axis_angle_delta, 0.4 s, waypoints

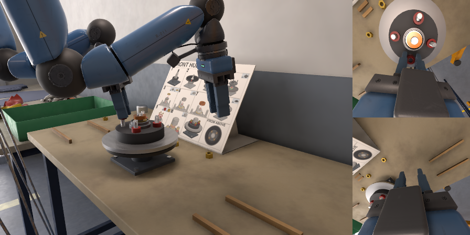R 462 -392 187, 14 -6 -99, -42 -91 0, 34. L 356 -127 149, 14 -15 -98, -70 -71 0, 23. Base. Camera -21 -810 341, 62 74 -26, 76 -65 -2

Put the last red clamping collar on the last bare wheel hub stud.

right position: 0.0 0.0 0.0
left position: 0.0 0.0 -1.1; rotation: 0.46 0.87 -0.14 0.1; gripper: 0.0
base: 0.0 0.0 0.0
